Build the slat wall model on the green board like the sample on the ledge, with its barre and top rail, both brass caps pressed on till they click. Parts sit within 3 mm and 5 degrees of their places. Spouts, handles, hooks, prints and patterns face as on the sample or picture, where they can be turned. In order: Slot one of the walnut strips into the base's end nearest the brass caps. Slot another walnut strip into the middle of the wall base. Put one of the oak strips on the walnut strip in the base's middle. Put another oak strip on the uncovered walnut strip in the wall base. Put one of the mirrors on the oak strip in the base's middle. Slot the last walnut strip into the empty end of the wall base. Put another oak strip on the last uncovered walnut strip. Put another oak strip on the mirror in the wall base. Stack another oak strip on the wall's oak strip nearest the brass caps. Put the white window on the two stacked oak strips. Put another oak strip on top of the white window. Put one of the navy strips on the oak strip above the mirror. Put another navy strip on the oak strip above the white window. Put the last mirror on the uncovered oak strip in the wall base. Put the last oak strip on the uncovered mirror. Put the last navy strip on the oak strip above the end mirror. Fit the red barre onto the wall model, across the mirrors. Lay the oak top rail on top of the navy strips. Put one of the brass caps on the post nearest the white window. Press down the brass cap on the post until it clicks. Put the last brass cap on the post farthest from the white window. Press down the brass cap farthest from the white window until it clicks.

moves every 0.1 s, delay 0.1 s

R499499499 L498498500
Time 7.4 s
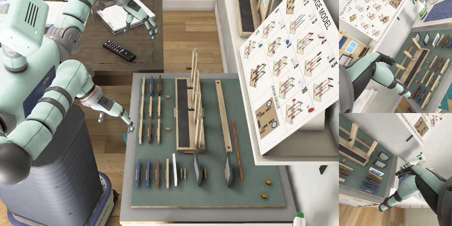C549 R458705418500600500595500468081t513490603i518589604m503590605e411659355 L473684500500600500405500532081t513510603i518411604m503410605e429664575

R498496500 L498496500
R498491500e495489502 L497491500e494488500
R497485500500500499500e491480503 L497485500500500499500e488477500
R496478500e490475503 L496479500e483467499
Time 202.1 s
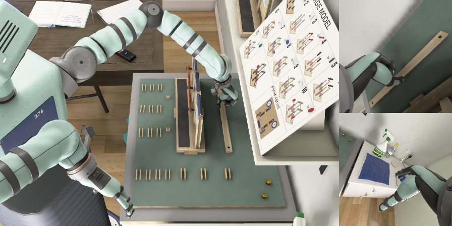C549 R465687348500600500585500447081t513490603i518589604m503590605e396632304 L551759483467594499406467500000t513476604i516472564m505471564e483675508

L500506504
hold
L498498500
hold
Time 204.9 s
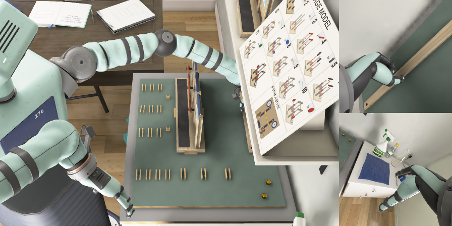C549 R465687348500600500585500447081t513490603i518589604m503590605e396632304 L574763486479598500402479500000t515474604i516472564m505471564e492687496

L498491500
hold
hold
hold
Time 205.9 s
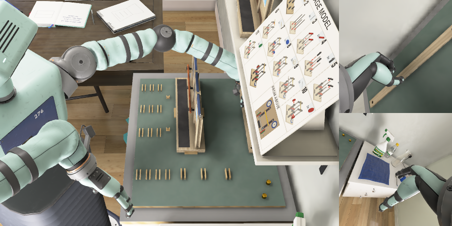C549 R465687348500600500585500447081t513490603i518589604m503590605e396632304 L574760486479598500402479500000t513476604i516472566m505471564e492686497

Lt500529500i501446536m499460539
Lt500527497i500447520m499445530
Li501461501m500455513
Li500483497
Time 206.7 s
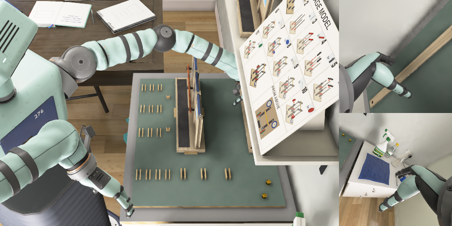C549 R465687348500600500585500447081t513490603i518589604m503590605e396632304 L574760486479598500402479500081t512510603i518411604m504410605e492686497

L497499500t500490501i500509501m500507500
L496500500t500484501i500514501m500512500
L495501500501500497500t501489501i500512500m500512500
L495501499501500495500t501492500i500510499m500512500
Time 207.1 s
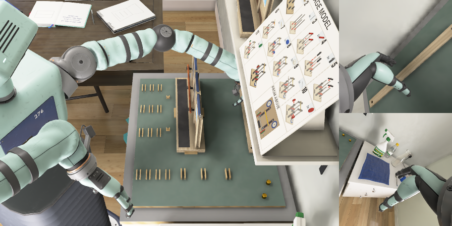C549 R465687348500600500585500447081t513490603i518589604m503590605e396632304 L573760486479598500402479500073t512504604i517420606m504417605e491686497

L496498499500501494500t501497499i500511500m500512500
L496496498499501493500t500498498i500512500m500512500
L498495498500500492500t500494499i500505500m500511500
L500496499500500492500t500490500i500505500m500505500
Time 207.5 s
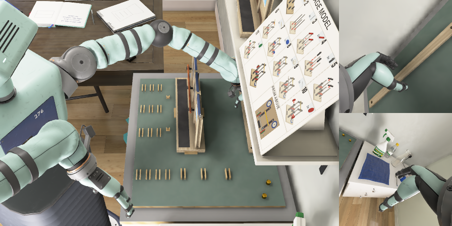C549 R465687348500600500585500447081t513490603i518589604m503590605e396632304 L573760485488599500401488501050t513495605i517434605m504431605e489683501

L501498499500500492500t500489500i500503500m500504500
L501500499500501493500t500492499i500508499m500503499
L501502499500501495500t499500500i500502500m500502500
L501503499t499500500
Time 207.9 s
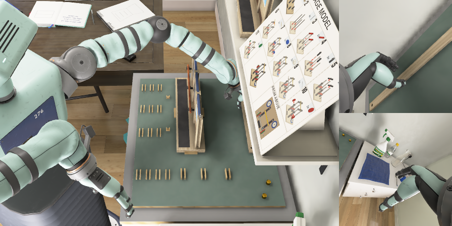C549 R465687348500600500585500447081t513490603i518589604m503590605e396632304 L574761485501600500400501502031t513483604i517441605m504439605e487682503

L500502499t501487498i500507499m500504499
L500501499t500498500i500499500m499500500
L499500499m500499500
hold
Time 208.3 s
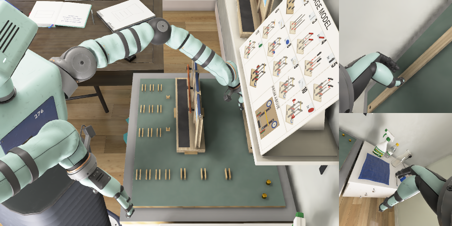C549 R465687348500600500585500447081t513490603i518589604m503590605e396632304 L575763485502600500400502502024t513478604i517443605m503441605e488683502

hold
hold
L499505500
L499513500
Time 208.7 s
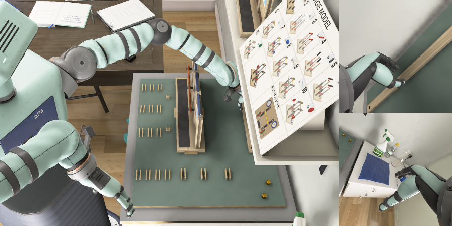C549 R465687348500600500585500447081t513490603i518589604m503590605e396632304 L575763485502600500400502502030t512482604i517440605m504439605e488684502

L498512500
L498508499e503503494
L498503499e503502495
L498500500
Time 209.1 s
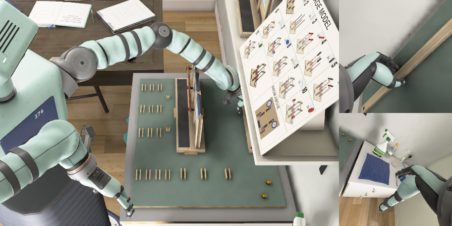C549 R465687348500600500585500447081t513490603i518589604m503590605e396631304 L575768485502600500400502502031t512482604i517440605m504439605e489686500

L498500500
hold
hold
Lt500498500i500502500m500502500
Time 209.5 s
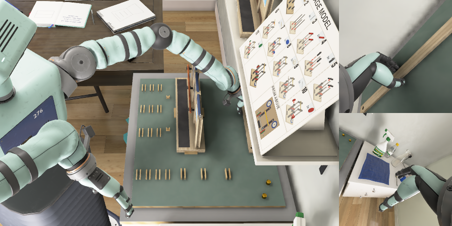C549 R465687348500600500585500447081t513490603i518589604m503590605e396631304 L575768485502600500400502502030t512482604i517440605m504439605e489686500

Lt500495500i500504500m500504500
Lm500504500
Li500504500m500505500
Lt500495500i500504500m500504500
Lt500494500i500504500m500505500
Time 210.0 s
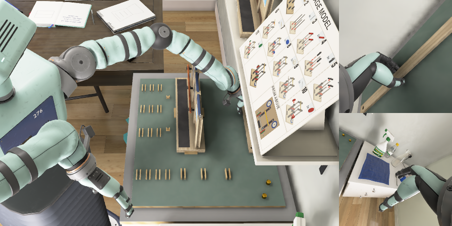C549 R465687348500600500585500447081t513490603i518589604m503590605e396631304 L574768485502600500400502502024t512481605i517444605m504444605e489686500

Li500504500m500505500
Lt500492499i500505500m500505500
Lt500497499i500505500m500499500
Lt501492498i500501499m500501499
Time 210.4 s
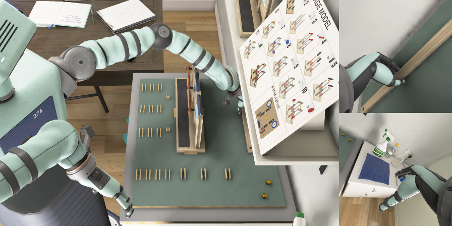C549 R465687348500600500585500447081t513490603i518589604m503590605e396631304 L574768485501600500400501502020t512480605i517448606m504448606e489686500

Lt501487497i500503498m500502498
Lt501483496i500505498m500504499
Lt501485496
hold
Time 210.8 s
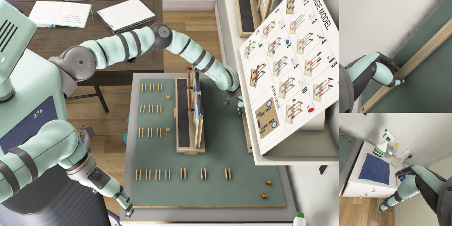C549 R465687348500600500585500447081t513490603i518589604m503590605e396631304 L574768485501600500400501502019t512479605i518448605m504447605e489686500

L500499499t501486497i500506498
Lm500504498
Lt501487497
hold
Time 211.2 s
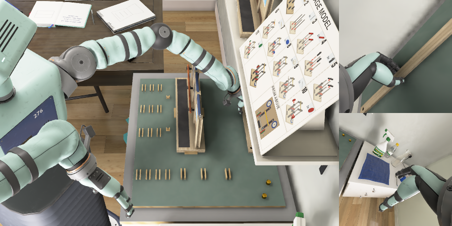C549 R465687348500600500585500447081t513490603i518589604m503590605e396631304 L575768485501600500400501502018t512478605i518448605m504447605e489686500

hold
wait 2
L499496500
L499493500
L499490500
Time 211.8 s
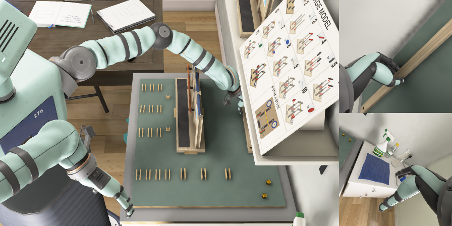C549 R465687348500600500585500447081t513490603i518589604m503590605e396631304 L575767485502600500400502502018t512478605i518448605m504447605e489686501

L498487499
L498484499
L496481500
L489476500
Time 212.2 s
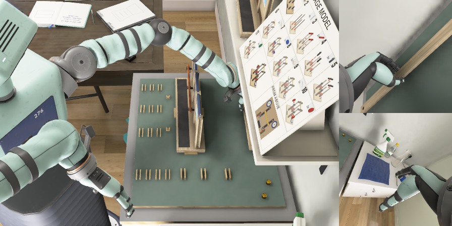C549 R465687348500600500585500447081t513490603i518589604m503590605e396631304 L574762485502600500400502502018t512478605i518448605m504447605e488682502

L482471500
L474466500
L467462500
L464461500
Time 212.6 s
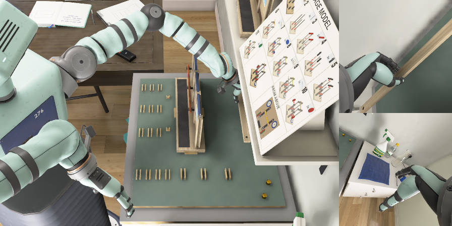C549 R465687348500600500585500447081t513490603i518589604m503590605e396631304 L564748485502600501400502502018t512478605i518448605m504447605e479669511

L464461500
L464462499
L463462500499499501500
L463462500
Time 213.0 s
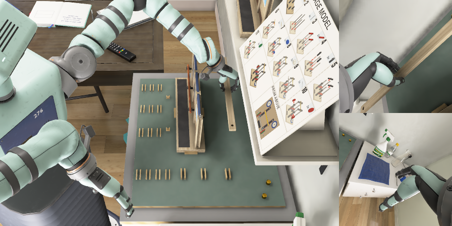C549 R465687348500600500585500447081t513490603i518589604m503590605e396631304 L549732486503600500400503501018t512478605i518448605m503447605e466655517

L464462500
L463463500e464480507
L462466500
L464475500
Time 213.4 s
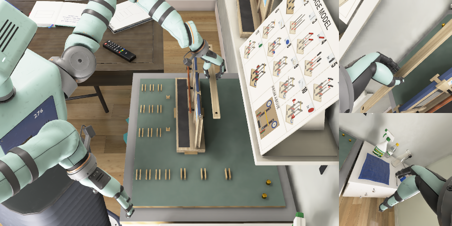C549 R465687348500600500585500447081t513490603i518589604m503590605e396632304 L534717486503600500400503501018t512478605i518448605m503447605e449645520

L468484500
L479492500
L490498500
hold
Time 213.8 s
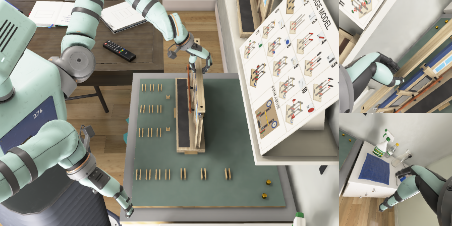C549 R465687348500600500585500447081t513490603i518589604m503590605e396632304 L524713486502600500400502501018t512478605i518448605m503447605e441641520

hold
L498498499
hold
L498498500
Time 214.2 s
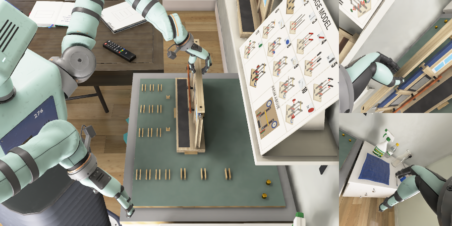C549 R465687348500600500585500447081t513490603i518589604m503590605e396632304 L524713486502600500400502501018t512478605i518448605m503447605e440641520

L498502500
L499507500
L499509500500499500500t502487497i499507498m500505498
L499508500
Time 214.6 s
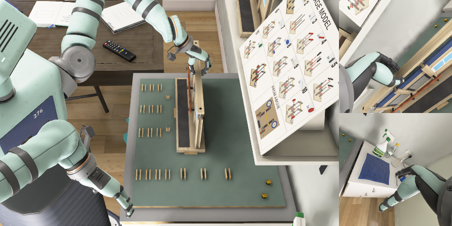C549 R465687348500600500585500447081t513490603i518589604m503590605e396632304 L524716486502600500400502500018t512478605i518448605m503447605e442641520

L498506500
L498504500
L498503500
L499502499
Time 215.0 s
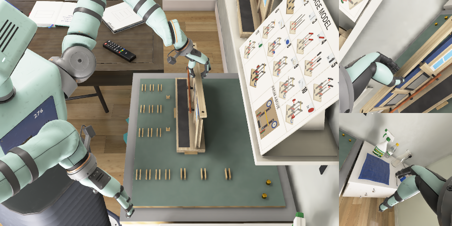C549 R465687348500600500585500447081t513490603i518589604m503590605e396631304 L524719486502600500400502500018t513478605i517447605m503447605e443642520

L499501499
hold
hold
L499497500
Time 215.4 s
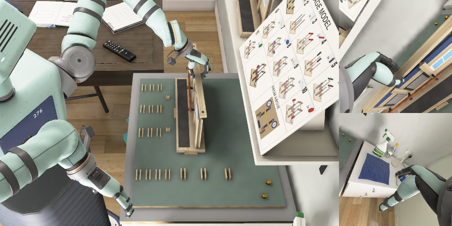C549 R465687348500600500585500447081t513490603i518589604m503590605e396632304 L524720486502600500400502500018t513478605i517447605m503448605e443642521

L499495500
L499494499
L498494499
hold
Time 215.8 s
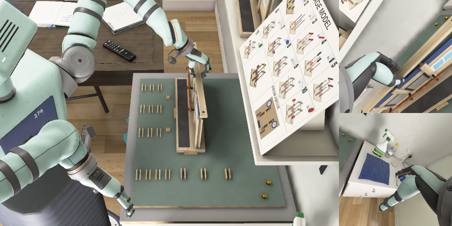C549 R465687348500600500585500447081t513490603i518589604m503590605e396632304 L524718486501600500400501500018t513478605i517447605m503447605e443641520

L498497500
hold
Lt500488497
hold
L499497500500501500500
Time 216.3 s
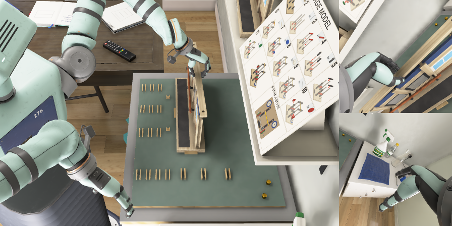C549 R465687348500600500585500447081t513490603i518589604m503590605e396631304 L524718486502600500400502500018t513478605i517447605m503447605e443641520

L498496500
L498495500500502500500
L499495500499503499500
L499495500499503499500
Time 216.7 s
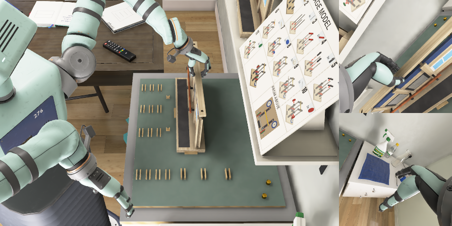C549 R465687348500600500585500447081t513490603i518589604m503590605e396631304 L524717486502600499400502502018t513478605i517447605m503447605e442641520

hold
L498497499500501500500
hold
L499498500
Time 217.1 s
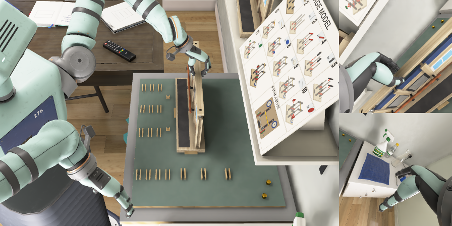C549 R465687348500600500585500447081t513490603i518589604m503590605e396632304 L524716486502600499400502505018t513478605i517447605m503447605e441641520

hold
hold
L498501500500499501500
L498504499t499488497
L499504499
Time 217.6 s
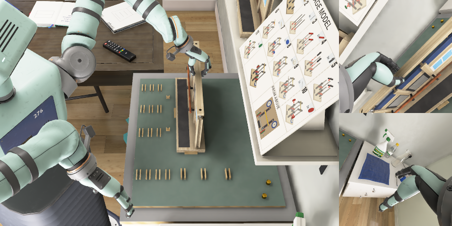C549 R465687348500600500585500447081t513490603i518589604m503590605e396631304 L524717486501600499400501504018t513478605i517447605m503447605e442641520

L499503500
L498503500
L498502500
hold
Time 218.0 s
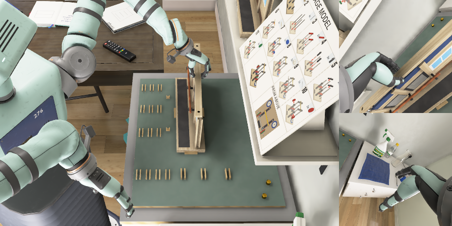C549 R465687348500600500585500447081t513490603i518589604m503590605e396631304 L524719486501600499400501504018t512478605i517447605m503447605e443642520

hold
hold
L499497500
L499495500
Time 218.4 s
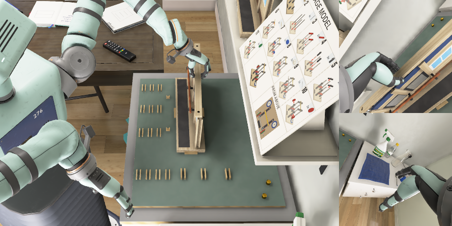C549 R465687348500600500585500447081t513490603i518589604m503590605e396632304 L524719486501600499400501504018t512478605i517447605m503447605e443641520

L499494500
L498494500
hold
hold
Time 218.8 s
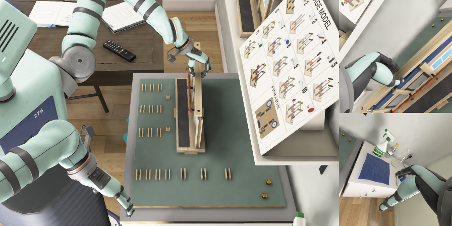C549 R465687348500600500585500447081t513490603i518589604m503590605e396631304 L524718486501600499400501504018t512478605i517447605m503447605e442641520

hold
hold
L499497499500499500500
L499496499
L498496500500498499500
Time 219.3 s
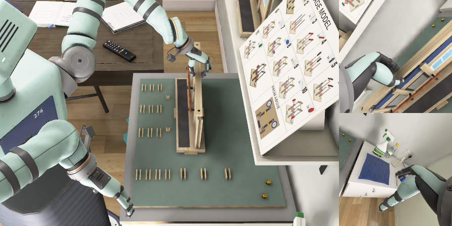C549 R465687348500600500585500447081t513490603i518589604m503590605e396632304 L524718486501600499400501503018t512478605i517447605m503447605e442641520

L498495500500498499500
L498495499500498500500
hold
hold
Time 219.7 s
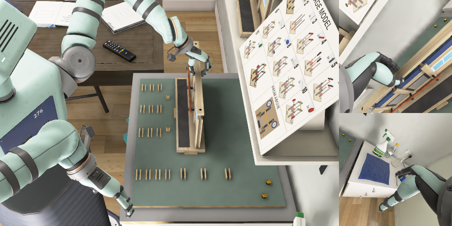C549 R465687348500600500585500447081t513490603i518589604m503590605e396631304 L524717486501600499400501501018t512478605i517447605m503447605e442641520

L499500500
L498503500500500499500
L498504499
L498504499
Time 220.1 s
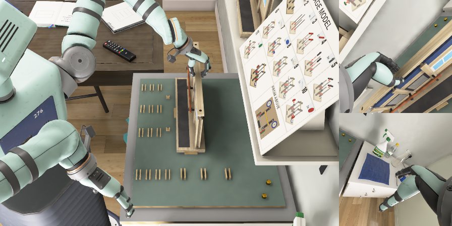C549 R465687348500600500585500447081t513490603i518589604m503590605e396632304 L524718486502600499400502501018t512478605i517447605m503447605e442641520

L499503500t502488497i500508497
L499502500
hold
hold
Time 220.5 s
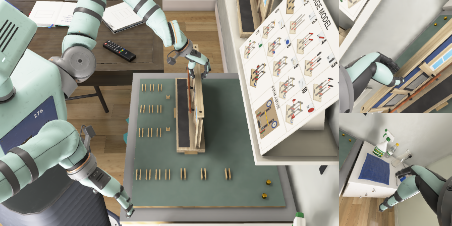C549 R465687348500600500585500447081t513490603i518589604m503590605e396632304 L524720486502600499400502501018t512478605i518448605m503447605e443641520

hold
L499499500501500501500
hold
L499499499
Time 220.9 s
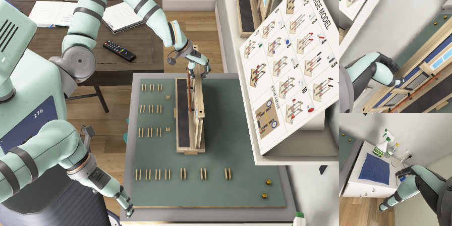C549 R465687348500600500585500447081t513490603i518589604m503590605e396632304 L524720486501600500400501500018t513478605i518448605m503447605e444642520

L499499499
hold
L498499500
hold
